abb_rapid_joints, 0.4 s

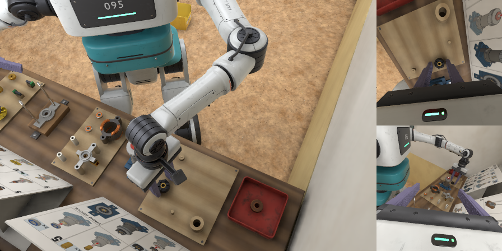R joints -21 59 53 118 -42 91 -57, 304 -285 223, 20 91 -36, 98 -17 11, 128. L joints 91 13 -89 69 -89 91 100, 538 53 30, -1 0 -100, 69 -72 0, 45. Torso joints 255. Camera 842 119 788, -53 3 -85, 14 99 -6
T_ROB_R: MoveAbsJ [-21.1,59.2,53.2,118.5,-41.9,90.7,-57.0], vmax, fine, tool0;
T_ROB_R: g_MoveTo 128.0;
T_ROB_L: MoveAbsJ [90.6,13.1,-89.4,69.4,-89.4,91.0,100.1], vmax, fine, tool0;
T_ROB_L: g_MoveTo 44.7;
Set_torso [255.4];

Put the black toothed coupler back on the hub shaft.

T_ROB_L: MoveAbsJ [89.8,13.2,-89.8,69.5,-89.9,90.1,100.1], vmax, fine, tool0;
T_ROB_L: g_MoveTo 4.7;
